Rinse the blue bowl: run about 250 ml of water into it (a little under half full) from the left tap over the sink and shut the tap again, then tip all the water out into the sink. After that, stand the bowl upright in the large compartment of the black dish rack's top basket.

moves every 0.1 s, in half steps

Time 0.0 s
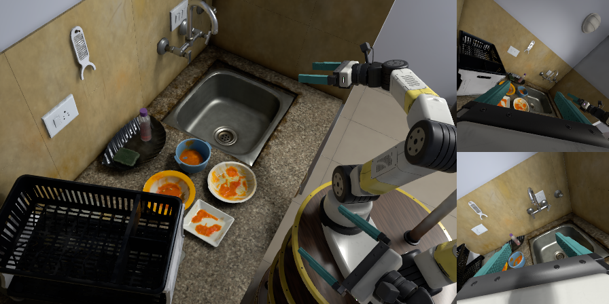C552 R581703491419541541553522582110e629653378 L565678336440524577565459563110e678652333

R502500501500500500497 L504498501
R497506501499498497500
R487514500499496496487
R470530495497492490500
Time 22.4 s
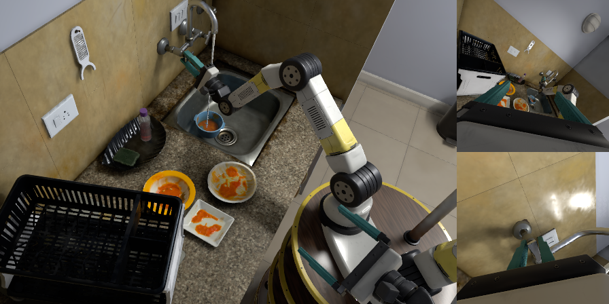C552 R475744548428475565533406500027e573692478 L565678337441524577565458563110e678652334

hold
hold
hold
hold
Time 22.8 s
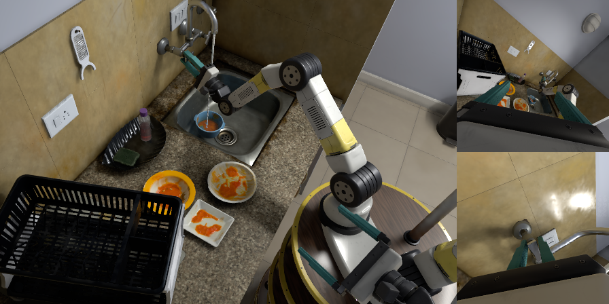C552 R475744548428475565533406500027e573692478 L565678337441524577565458563110e678652334

hold
hold
hold
hold
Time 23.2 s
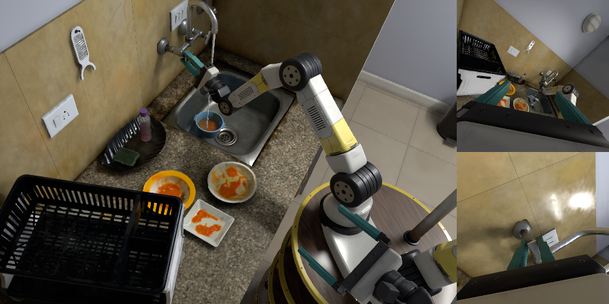C552 R475744548428475565533406500027e573692478 L565678337441524577565458563110e678652334

hold
hold
hold
hold
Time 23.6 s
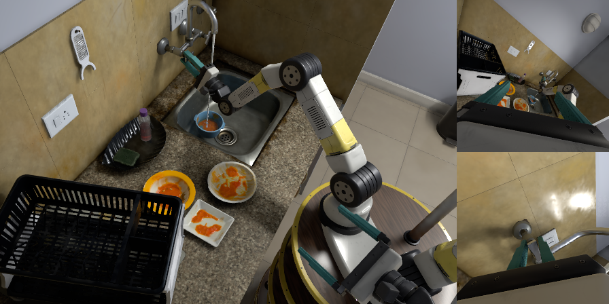C552 R475744548428475565533406500027e573692478 L565678337441524577565458563110e678652334

hold
hold
R514500520501508503500
R514500520488508509500
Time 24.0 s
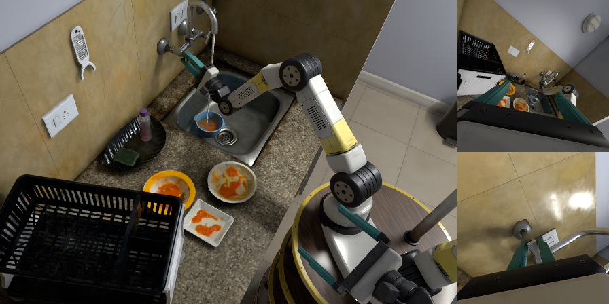C552 R475744548429476566533406501027e573692478 L565678337441524577565458563110e678652334

R513500522475508516500
R514502520470506519500
R512502519469504521500
R513504517467504520500
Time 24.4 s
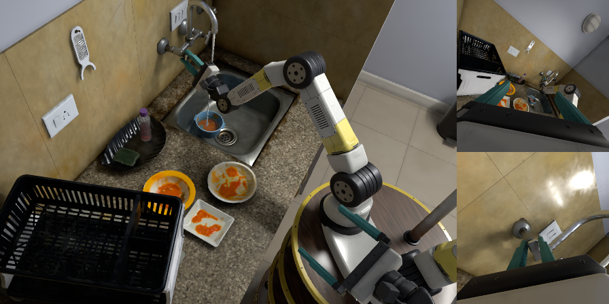C552 R475744549432483571544413522027e575690477 L565678337441524577565458563110e678652334

R511506517467504520500
R512506515467504520500
R510506514467504520500
R510506512467504520500
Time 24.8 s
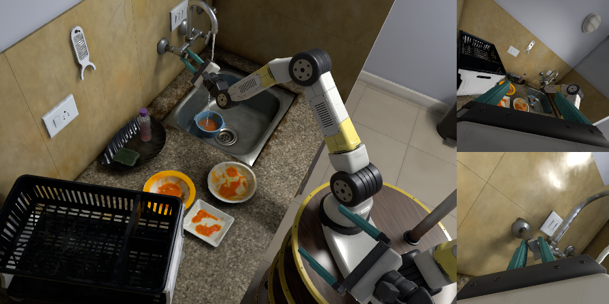C552 R476744550434493575554427541027e578686477 L565678337441524577565458563110e678652334

R509508512468504518500
R507508509468504518500
R507506509465504519500
R506506506465504519500
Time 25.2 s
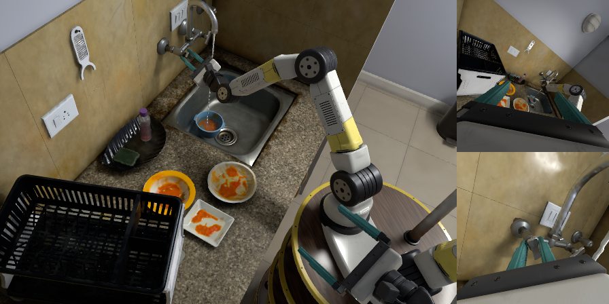C552 R476744551435504576562446557028e582684477 L565678337441524577565458563110e678652334

R506506506467502520500
R505506504467502520500
R505504504467504520500
R504504501467504520500
